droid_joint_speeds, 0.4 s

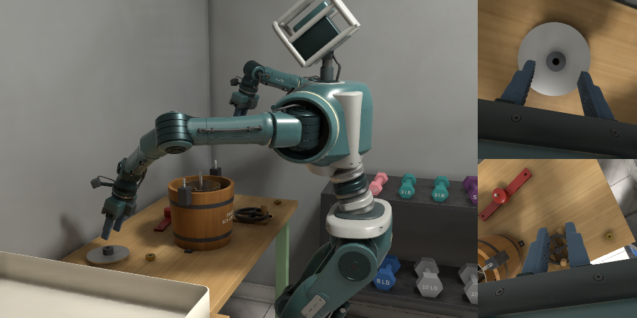R joints 98 71 -76 125 -93 97 71, 411 -298 332, 34 -5 -94, -30 -95 -6, 22. L joints 94 36 -123 78 -99 45 53, 608 251 87, 37 1 -93, 5 -100 1, 55. Torso joints 363. Base. Camera -224 1429 634, 33 -91 -23, -94 -34 -1

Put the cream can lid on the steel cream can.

[0.02, -0.01, 0.01, -0.02, 0.02, 0.03, 0.00, 0.80, -0.05, -0.10, -0.10, -0.13, 0.05, -0.11, -0.01, 0.50, -0.011, 0.000, 0.000, 0.000]
